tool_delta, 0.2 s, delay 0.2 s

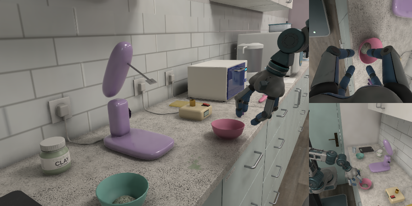R 310 266 767, -33 91 25, -8 -30 95, 55, tips 0 -36 157, 37 0 157, 0 37 157, -38 0 157. Camera 366, -1 26 96, 100 5 0

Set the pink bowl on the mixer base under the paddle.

R500500511500500500492t500504501i495500501m500495501r505500501
